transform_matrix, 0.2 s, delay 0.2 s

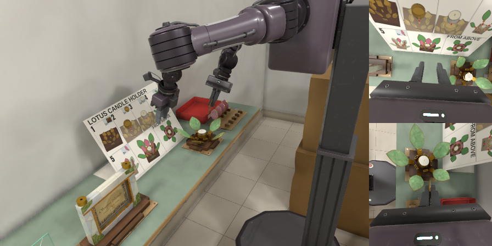R 424 -43 157, 21 43 -88, 96 8 27, 2. L 479 259 222, 35 0 -94, 0 -100 0, 30. Base. Camera -143 982 713, 51 -71 -48, -84 -54 -9
right matrix: -0.186 0.959 0.213 0.424 0.899 0.079 0.431 -0.043 0.397 0.271 -0.877 0.157; gripper: 0.002
left matrix: 0.938 -0.004 0.347 0.479 -0.003 -1.000 -0.004 0.259 0.347 0.003 -0.938 0.222; gripper: 0.030
base: 0.000 0.000 0.000

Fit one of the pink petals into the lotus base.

right matrix: -0.574 0.814 0.089 0.386 0.745 0.474 0.469 0.017 0.340 0.336 -0.879 0.133; gripper: 0.000
left matrix: 0.938 -0.004 0.348 0.480 -0.003 -1.000 -0.004 0.259 0.348 0.003 -0.938 0.222
